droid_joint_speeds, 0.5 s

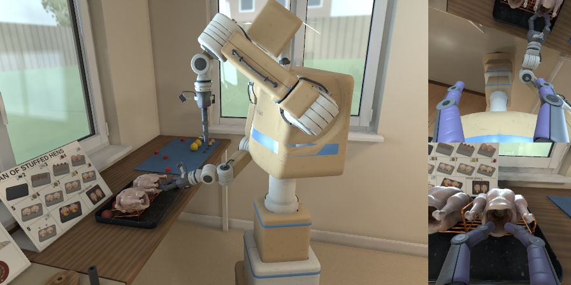R joints 5 4 -46 78 58 -18 105, 485 -233 66, 91 -28 -32, -30 -96 -1, 17, tips 0 -17 146, 0 16 147. L joints 131 -12 -94 89 -77 40 -76, 283 -21 373, 0 0 -100, 0 -100 0, 126, tips 0 75 146, 0 -74 147. Torso joints 588. Base. Camera 303 954 659, -5 -95 -32, -100 6 -3

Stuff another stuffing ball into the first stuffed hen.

[-0.02, 0.01, -0.01, 0.07, 0.03, -0.01, -0.04, 0.86, 0.000, 0.000, 0.000, 0.000, 0.002, 0.000, 0.00, 0.00, 0.00, 0.00, 0.00, 0.00, 0.00, 0.00, 0.000, 0.000, 0.000, 0.000, 0.000, 0.000, 0.000, 0.000, 0.000, 0.000]
